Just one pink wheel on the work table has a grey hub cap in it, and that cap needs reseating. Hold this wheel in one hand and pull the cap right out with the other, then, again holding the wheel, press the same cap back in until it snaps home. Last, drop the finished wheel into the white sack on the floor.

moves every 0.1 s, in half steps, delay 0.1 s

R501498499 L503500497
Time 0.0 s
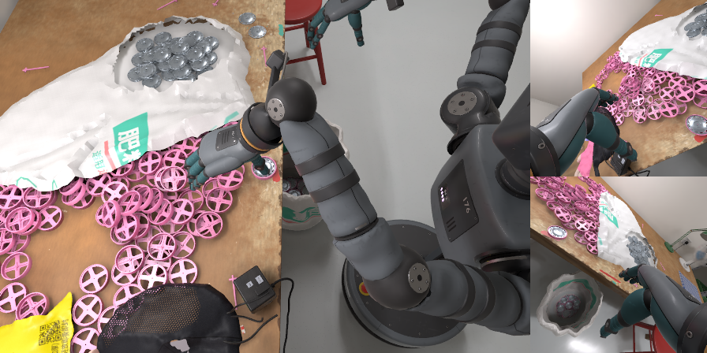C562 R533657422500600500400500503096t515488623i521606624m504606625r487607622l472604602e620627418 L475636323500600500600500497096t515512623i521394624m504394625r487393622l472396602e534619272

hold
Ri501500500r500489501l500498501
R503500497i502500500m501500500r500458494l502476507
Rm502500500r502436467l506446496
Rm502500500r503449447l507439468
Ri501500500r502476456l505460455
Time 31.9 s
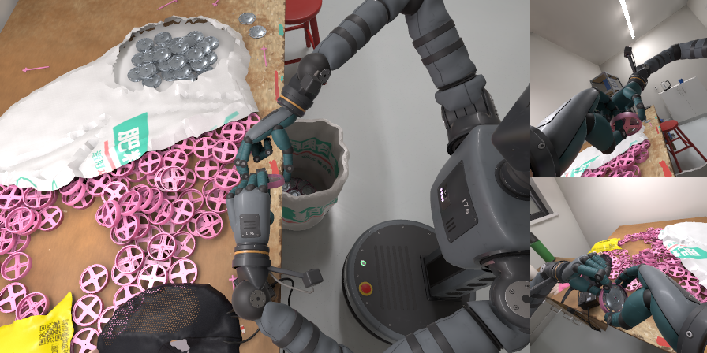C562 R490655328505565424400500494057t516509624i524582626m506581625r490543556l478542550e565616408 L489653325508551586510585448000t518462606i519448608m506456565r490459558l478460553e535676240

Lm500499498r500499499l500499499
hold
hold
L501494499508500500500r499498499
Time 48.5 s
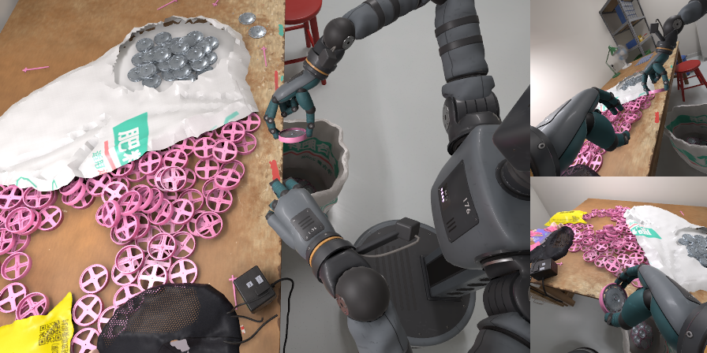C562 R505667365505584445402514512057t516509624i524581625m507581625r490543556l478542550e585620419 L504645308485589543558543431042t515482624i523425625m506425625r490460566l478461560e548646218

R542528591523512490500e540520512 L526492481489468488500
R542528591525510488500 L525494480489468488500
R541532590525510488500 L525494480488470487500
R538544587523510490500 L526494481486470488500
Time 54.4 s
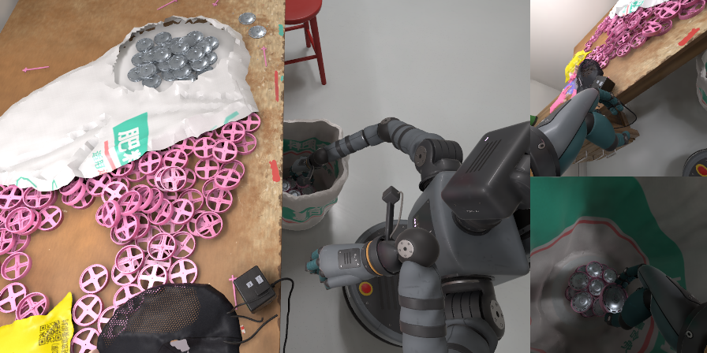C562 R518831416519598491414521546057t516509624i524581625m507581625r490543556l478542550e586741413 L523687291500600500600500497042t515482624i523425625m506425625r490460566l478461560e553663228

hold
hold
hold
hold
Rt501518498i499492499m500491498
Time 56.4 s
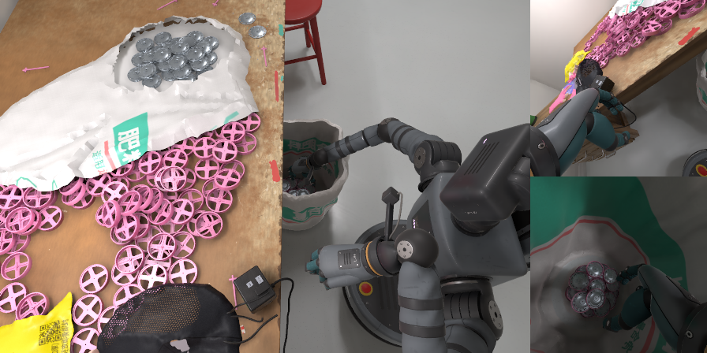C562 R518831416519598491414521546079t515500624i524594625m507593625r490540566l479539559e586741413 L523687291500600500600500497042t515482624i523425625m506425625r490460566l478461560e552663227

Rl500500501
hold
R501484499
R501460499
R500432500
R500410500
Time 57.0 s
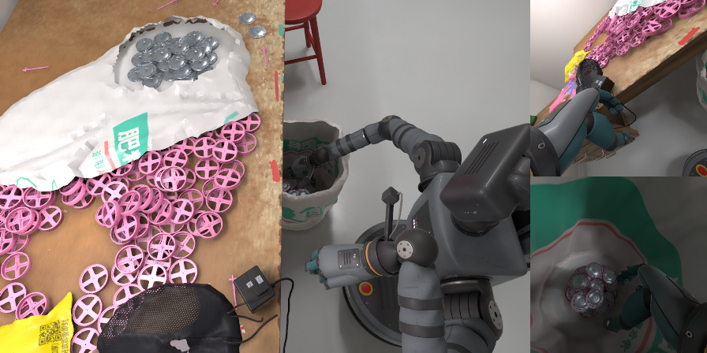C562 R518825416519598491414521546079t515500624i524594625m507593625r490540566l478539559e588736417 L523687291500600500600500497042t515482624i523425625m506425625r490460566l478461560e552663227

R501396499
R501392499
R501392499
R501392499
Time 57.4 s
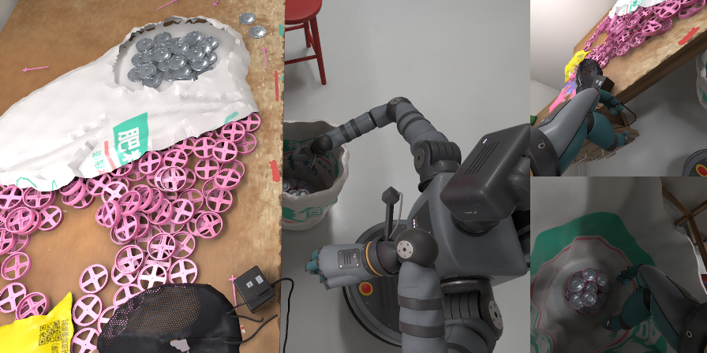C562 R518802416519598491414520546079t515500624i524594625m507593625r490540566l478539559e591720425 L523687291500600500600500497042t515482624i523425625m506425625r490460566l478461560e552663227

R501394499
R500394500
R500398500
R503410500
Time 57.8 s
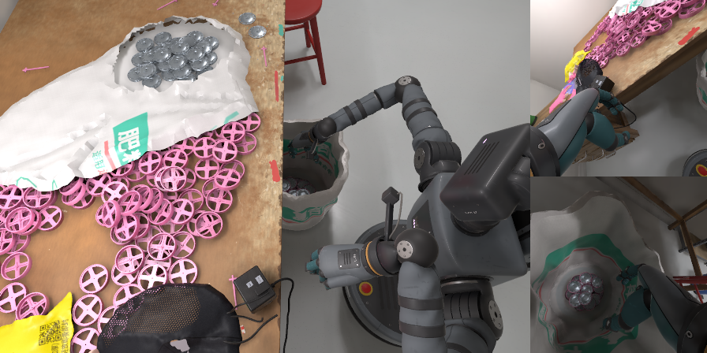C562 R518782416519598491414520546079t515500624i524594625m507593625r490540566l478539559e592707428 L523687291500600500600500497042t515482624i523425625m506425625r490460566l478461560e552663227

R501428499
R500444500
R500464500
hold
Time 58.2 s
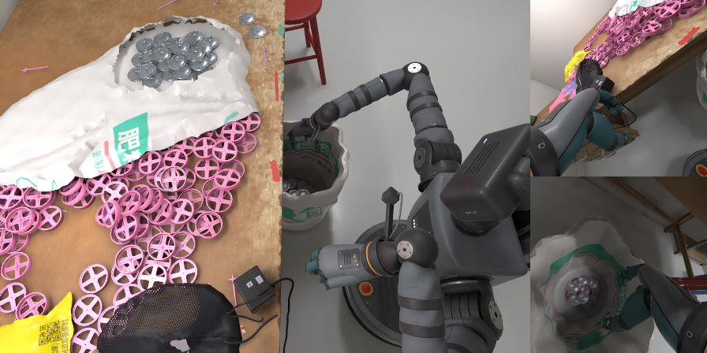C562 R518765416519598491414521546079t515500624i524594625m507593625r490540566l478539559e594696428 L523687291500600500600500497042t515482624i523425625m506425625r490460566l478461560e552663227

R501496499
hold
hold
hold
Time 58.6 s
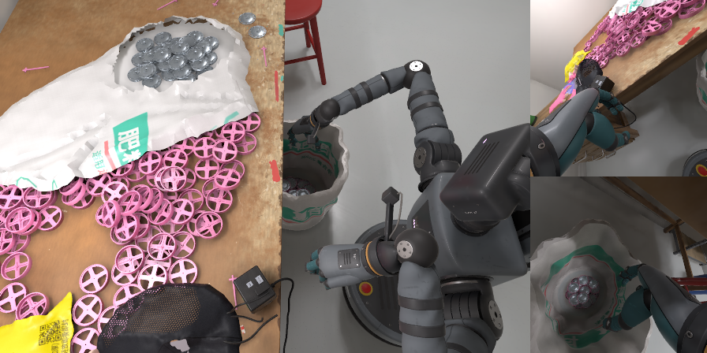C562 R518763416519598491414521546079t515500624i524594625m507593625r490540566l478539559e594695428 L523687291500600500600500497042t515482624i523425625m506425625r490460566l478461560e552663227

hold
hold
hold
hold
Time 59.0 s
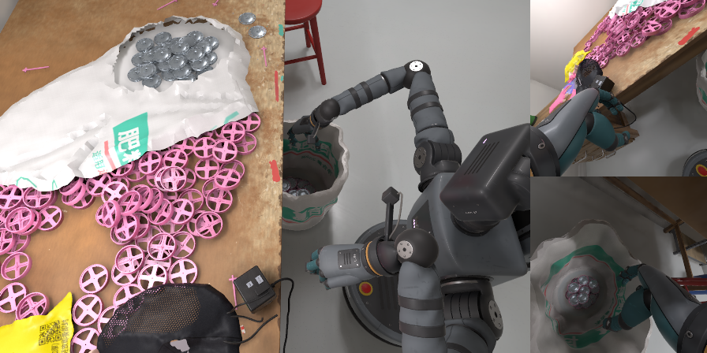C562 R518763416519598491414521546079t515500624i524594625m507593625r490540566l478539559e594695428 L523687291500600500600500497042t515482624i523425625m506425625r490460566l478461560e552663227

hold
hold
hold
hold
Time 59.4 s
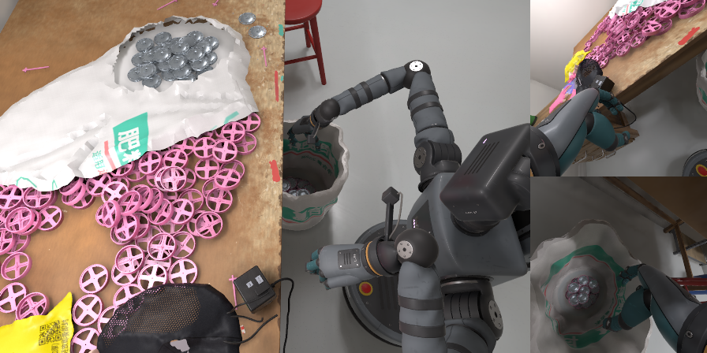C562 R518763416519598491414521546079t515500624i524594625m507593625r490540566l478539559e594695428 L523687291500600500600500497042t515482624i523425625m506425625r490460566l478461560e552663227

done
